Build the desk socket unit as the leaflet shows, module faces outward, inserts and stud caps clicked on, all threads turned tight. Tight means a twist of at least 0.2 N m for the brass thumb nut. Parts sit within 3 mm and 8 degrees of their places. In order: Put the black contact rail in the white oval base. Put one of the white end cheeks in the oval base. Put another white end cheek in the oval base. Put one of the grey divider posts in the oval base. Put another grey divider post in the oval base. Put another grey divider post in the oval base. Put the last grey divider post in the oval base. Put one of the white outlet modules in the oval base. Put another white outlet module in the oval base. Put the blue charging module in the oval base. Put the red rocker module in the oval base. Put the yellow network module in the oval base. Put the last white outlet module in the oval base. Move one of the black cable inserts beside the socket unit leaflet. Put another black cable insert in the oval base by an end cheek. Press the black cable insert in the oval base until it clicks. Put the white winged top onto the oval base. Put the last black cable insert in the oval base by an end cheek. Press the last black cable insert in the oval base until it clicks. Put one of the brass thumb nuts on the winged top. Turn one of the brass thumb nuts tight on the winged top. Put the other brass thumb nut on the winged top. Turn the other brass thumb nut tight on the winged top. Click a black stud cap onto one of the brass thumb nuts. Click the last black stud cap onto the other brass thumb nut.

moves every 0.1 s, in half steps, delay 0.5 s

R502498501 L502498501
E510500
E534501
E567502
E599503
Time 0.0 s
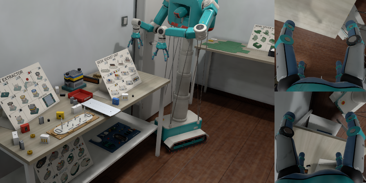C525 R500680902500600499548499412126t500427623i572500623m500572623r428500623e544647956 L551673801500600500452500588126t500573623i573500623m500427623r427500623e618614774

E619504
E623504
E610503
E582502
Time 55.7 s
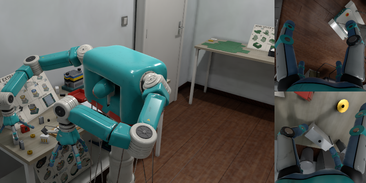C525 R346716573510599505546500411070t500458623i593500612m500542623r404500609e357642638 L441673475500600500434500575126t500573623i573500623m500427623r427500623e508639456

Rt500505499i496500503m500493499r506500505
Rt500503499m500495499r505500504
Rt500502499i499500500m500496499r501500501
Rt500502500i501500499m500498500r498500499
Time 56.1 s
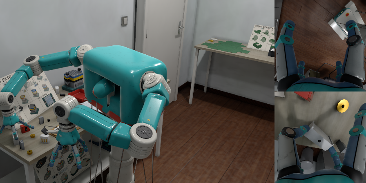C525 R346716573510599505546500411065t500461623i592500612m500539623r406500610e357642638 L441673475500600500434500575126t500573623i573500623m500427623r427500623e508639456

Ri501500499r497500497
Rt500504499i499500500m500495499
Ri497500502m500494499r498500499
R502486502t500505499m500493499
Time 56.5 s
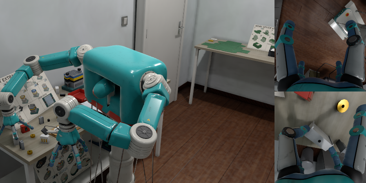C525 R346716573510599505546500411064t500461623i588500615m500539623r412500615e357642638 L441673475500600500434500575126t500573623i573500623m500427623r427500623e508639456

R502464502500498500500
R508436492500488500500r499500499e492462498
R520410478498470500500t500504500m500494499
R531412465500456502500m500495499r501500501
R541440453500452502500t500503500i501500499r502500501
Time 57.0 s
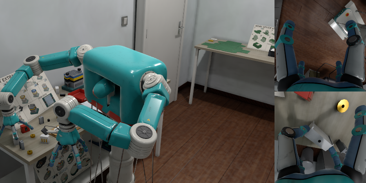C525 R346716573510599505546500411065t500461623i586500616m500539623r412500615e357642638 L441673475500600500434500575126t500573623i573500623m500427623r427500623e508639456

R535470459500464500500m500496500r501500501
R518488480500482500500i503500498r499500499
Rt500502500i503500498m500497500r499500499
R502498502i504500498r497500498
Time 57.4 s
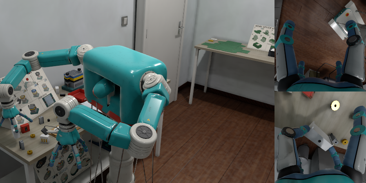C525 R348701570509599506559499419065t500461623i585500617m500539623r410500614e355635638 L441673475500600500434500575126t500573623i573500623m500427623r427500623e508639456

Ri503500498m500497500
Ri503500498m500498499r494500495
Rt500501499i503500497
B493500494
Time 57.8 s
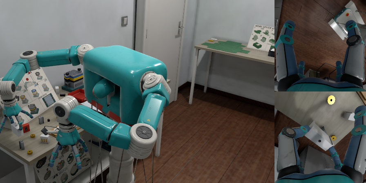C525 R354696563507599508575500434065t500461623i587500616m500540623r411500614e355632631 L441673475500600500434500575126t500573623i573500623m500427623r427500623e508639456

Rt500502500m500496500r496500497 B480500483
Rt500506499i503500498m500492499r497500498 B466501471
R506492510t500510499i501500500m500487498r501500500 B454500461
Rt500508498i498500502m500489498r504500503 B446500454
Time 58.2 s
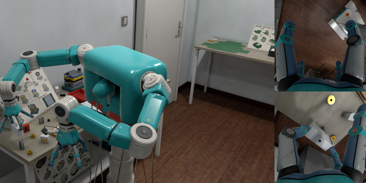C525 R354696563507599508575500434066t500461624i590500614m500540623r410500614e355632631 L441673475500600500434500575126t500573623i573500623m500427623r427500623e508639456

Rt500506499i496500503m500492499r505500504 L500498502 B442500446
Rt500504499i498500502m500494499r506500504 B442499443
Rt500503499i500500499m500495499r502500501 B447498443
R500498500t500502500i502500498m500496500r499500499 B455497445
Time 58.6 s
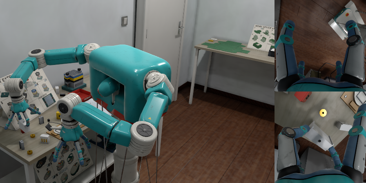C525 R361696577507599507571500430064t500461623i591500613m500539623r408500612e363632641 L444673484500600500438500579126t500573623i573500623m500427623r427500623e509639460

Ri503500497m500497500r498500498 B467497450
Ri505500496r497500498 B481496458
Rm500496499
R497500497i506500496
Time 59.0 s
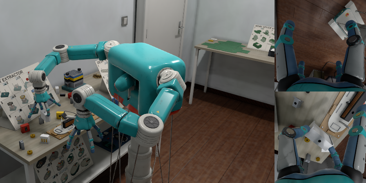C525 R381696604508599506564500423064t500461623i589500615m500539623r414500617e389632668 L453673504500600500447500585126t500573623i573500623m500427623r427500623e515639472

Rm500497499r498500499 L501498496
R505494496t500502500i504500496r498500498
R504494501m500498500
Ri500500499m500496500r498500498
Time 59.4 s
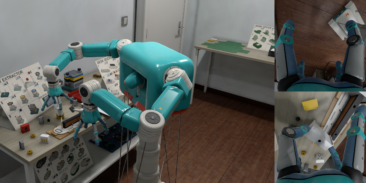C525 R391696621508600505557500418065t500461623i588500616m500540623r412500615e407632685 L455673515500600500454500589126t500573623i573500623m500427623r427500623e516639480

Rt500503499i499500501
hold
Rm500497499
Rt500502500
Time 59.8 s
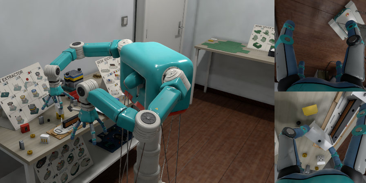C525 R392696623509599505555500417065t500461624i592500612m500540623r409500613e410632688 L453673516500600500456500590126t500573623i573500623m500427623r427500623e513639480

R504488493500496500500m500496500 B500500500
R511472480498486501500t500504499i499500501m500494499r497500498
R522452462499476502500t500505499i497500502m500493499r498500498
R528440444499466502500i496500503m500494499r499500499
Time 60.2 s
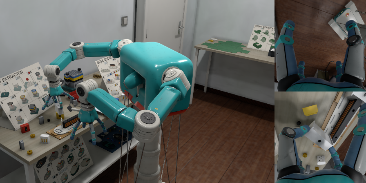C525 R391696623509599506555500417065t500461623i592500612m500540623r410500614e410632688 L453673516500600500456500590126t500573623i573500623m500427623r427500623e513639480

R531452428497462503500t500503499i497500502m500495499
R536480425497462503500t500503500i499500500m500496500r502500502
R531508441499472502500t500502500i501500499m500497500r502500501
R517526472499486502500t500503500i502500498r501500500
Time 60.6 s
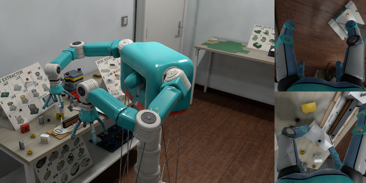C525 R393692621508600505561499421065t500461623i591500613m500539623r409500613e410631688 L454673517500600500456500590126t500573623i573500623m500427623r427500623e513639480

R505526494m500496499r498500498
R501514502i502500499
Rt500502499m500497499
Ri502500499r495500496
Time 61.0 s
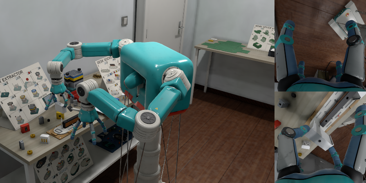C525 R400686605504600505580500440065t500461623i587500615m500539623r409500613e408629676 L453673516500600500456500590126t500573623i573500623m500427623r427500623e513639480

R502496501t500502500
R502496501498500501500t500505499i499500500m500492499
R502496501496500501500t500507499i496500503m500490498r499500499
R501502502497500503500i494500504r502500501
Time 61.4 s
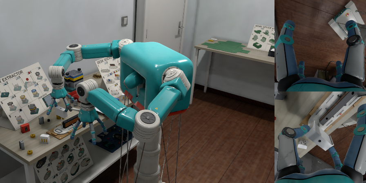C525 R400690603503600505582500443065t500461623i590500613m500539623r411500615e409631673 L453673516500600500456500590126t500573623i573500623m500427623r427500623e513639480

R501512502t500505499m500492499
R502518501498500501500t500504499i496500503m500494499
R502520501t500503500i499500501m500496500r497500498
R502514501i501500499r495500496
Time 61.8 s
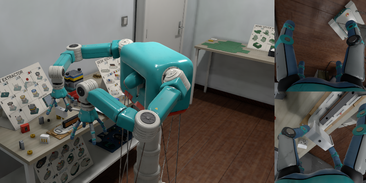C525 R400690603503600504582500443064t500461623i590500613m500539623r409500613e409631673 L453673516500600500456500590126t500573623i573500623m500427623r427500623e513639480

R502506501i503500498m500496500r494500496
hold
Rt500502499i503500498m500496499r496500497
Ri503500498m500497500r497500497
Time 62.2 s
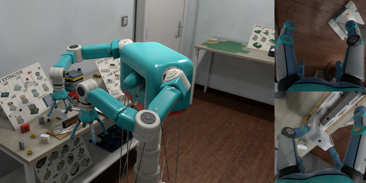C525 R400694603502600502582500443064t500461623i585500617m500539623r414500617e409633674 L453673516500600500456500590126t500573623i573500623m500427623r427500623e513639480

R500496500i503500498
R500498500t500504499m500495499
R502516499t500505500i499500501m500492499r499500499
R502534501502500499500m500491498r499500499
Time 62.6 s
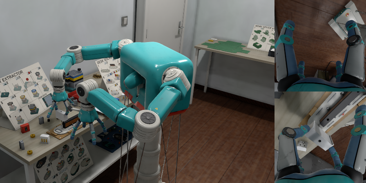C525 R400695604502600502582500443065t500461623i588500615m500540623r410500614e409634674 L453673516500600500456500590126t500573623i573500623m500427623r427500623e513639480

R501544502m500493499r499500499
R500544500501500498500t500504499m500494499
R500542500t500503499i501500499m500496499r497500498
R501540502i502500498m500497499r496500497e504516491
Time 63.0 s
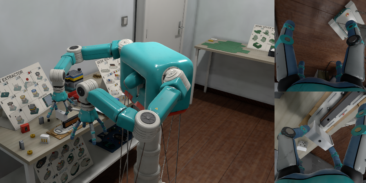C525 R400696603502600502582500443065t500461623i591500613m500539623r410500614e409634674 L453673516500600500456500590126t500573623i573500623m500427623r427500623e513639480

R502532501t500502500m500497500r495500496
R502522499t500503500i500500499
Rt500504499i499500501m500493499
R501500502t500505499i497500502r499500499
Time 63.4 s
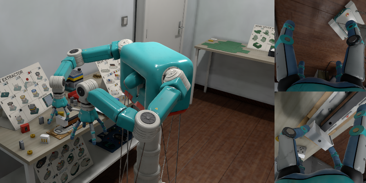C525 R400706603504600504582499443064t500461623i589500615m500539623r413500616e410639672 L453673516500600500456500590126t500573623i573500623m500427623r427500623e513639480

Rt500503499m500494499
Ri498500501m500496500
R502496501502500499500t500502500i501500500r497500498
Ri502500499
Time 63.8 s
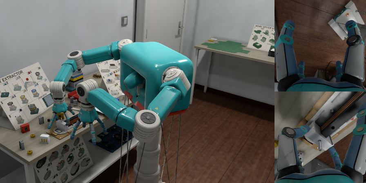C525 R400713603504600504582499443065t500461623i590500613m500540623r410500614e411642671 L453673516500600500456500590126t500573623i573500623m500427623r427500623e513639480

R502498499t500501500i500500499m500498500r498500499
Rt500501500i498500501m500500499r502500501
Rt500499500i497500501m500502500
Rt500497500i501500499m500503500
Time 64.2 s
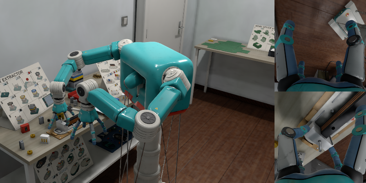C525 R400713603504600504582499443065t500461623i587500615m500540623r411500615e411643671 L453673516500600500456500590126t500573623i573500623m500427623r427500623e513639480

Rt500496500m500504500
Rt500496500i505500496r496500497
Ri508500494
Rr491500493
